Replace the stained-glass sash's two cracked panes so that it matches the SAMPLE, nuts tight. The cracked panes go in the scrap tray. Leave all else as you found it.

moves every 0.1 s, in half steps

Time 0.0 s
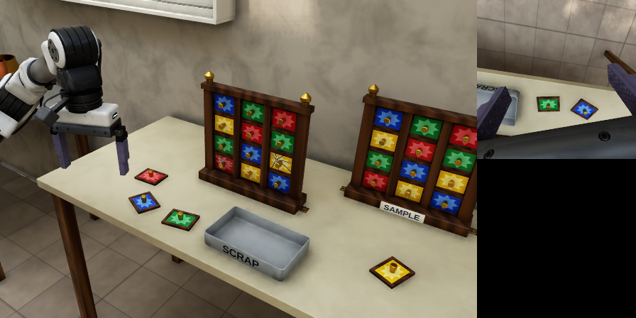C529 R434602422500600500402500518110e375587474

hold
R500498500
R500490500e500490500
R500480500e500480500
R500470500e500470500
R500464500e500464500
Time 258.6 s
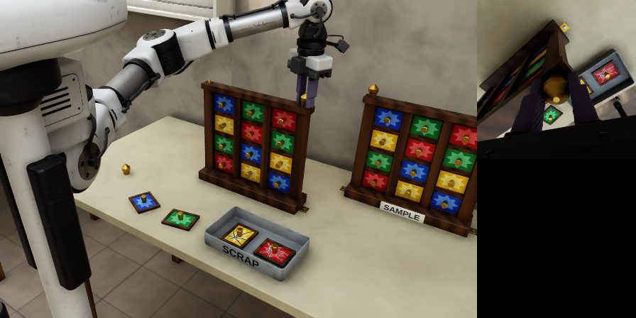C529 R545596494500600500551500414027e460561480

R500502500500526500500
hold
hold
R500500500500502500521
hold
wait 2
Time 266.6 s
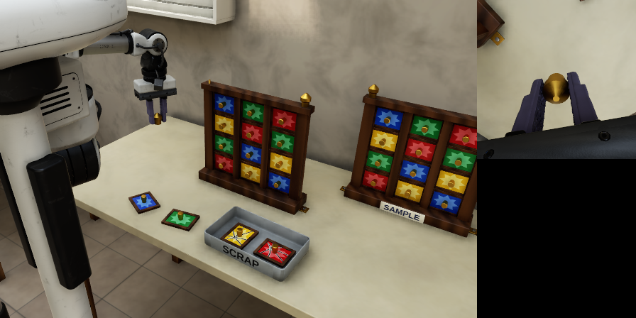C529 R446624532499600500419499441026e380561469

R575408492500402500500e550442513
R575410492500404500500e549460514
R573410490501404499500e549472517
R573410490500404500500e551482518
R570412491500410500500e557470514
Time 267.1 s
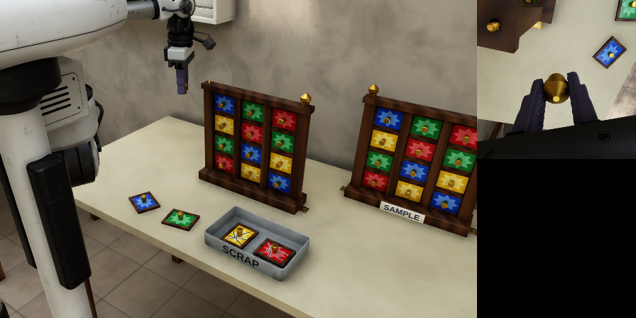C529 R464601530500600500488500401026e394550473

R566422495500422500500e561458507
R558442507500444500500
R551464521500468500500
R537488528500486500500
R523502526
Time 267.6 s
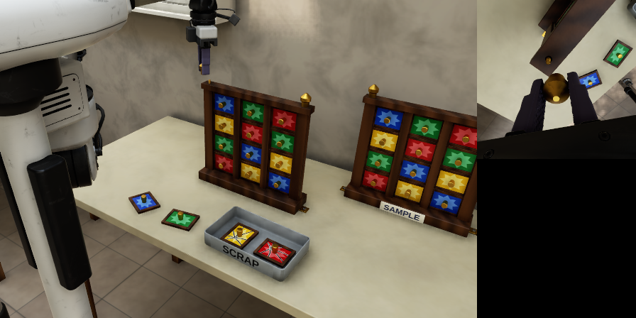C529 R479588533500600499533499406026e410544476

R508504515
R502500504503500500500
hold
hold
R506504503500498500500
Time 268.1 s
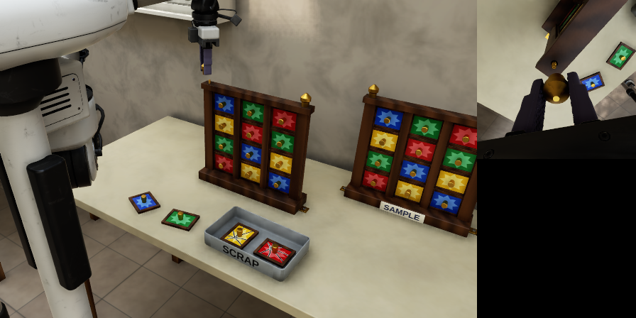C529 R480589534500600500533500406026e412545477

R510510504
R510514504500496500500
R509514502
R504514501
R500516500
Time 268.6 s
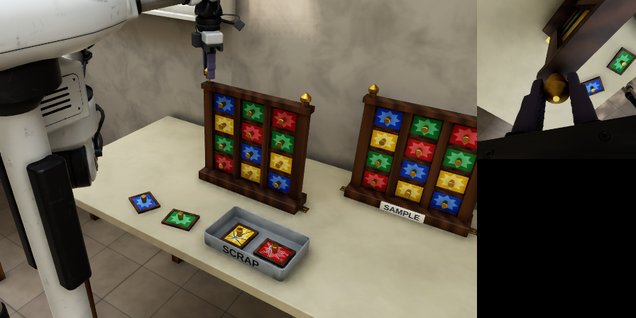C529 R482592535500600500535500406026e413546478

R500514500
R500510500
R500506500
hold
hold
hold
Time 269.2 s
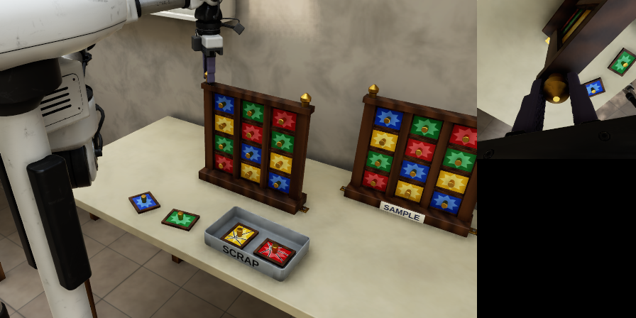C529 R482594535500600500535500406026e413548478

R500502500500514500500e500498500
R500506500500534500500
R499504499500566500500
R499504499499594499500e497516506
R499504499497606500500
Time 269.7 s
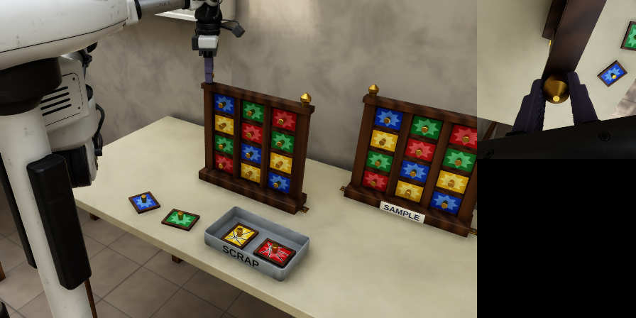C529 R482595535500600500489500401026e413549479

R499504499499608501500e496518504
R499504499500610500500
R499504499499610501500e499516504
R499504499499608501500
R499504499499608501500e499514504
